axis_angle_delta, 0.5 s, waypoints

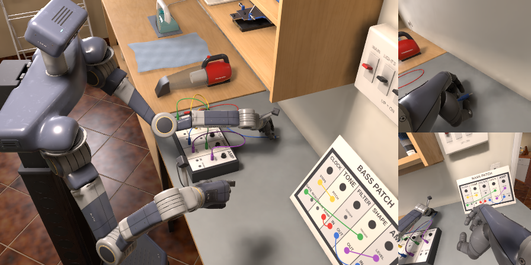R 491 -206 1122, -1 79 -62, 100 1 -1, 9, tips 17 30 107, 18 64 108, 6 43 74, -10 40 66, -21 39 59. L 730 257 887, 50 -4 -87, -8 -100 0, 9, tips 18 -30 106, 18 -64 107, 6 -43 74, -10 -40 66, -21 -39 59. Base. Camera 490 -1014 2053, -4 74 -67, 100 2 -3

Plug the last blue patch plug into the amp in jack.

right position: 0.0 0.0 0.0; gripper: 1.0; thumb: 0.0 0.0 0.0; index: -0.1 0.0 0.0; middle: 0.0 0.0 0.0; ring: 0.0 0.0 0.0; little: 0.0 0.0 0.0
left position: -0.1 1.4 -2.1; rotation: 0.10 0.10 0.99 0.5; gripper: 0.9; thumb: 0.0 0.0 0.0; index: 0.0 0.0 0.0; middle: 0.0 0.0 0.0; ring: 0.0 0.0 -0.1; little: 0.0 0.0 0.0
base: 0.0 0.0 0.0
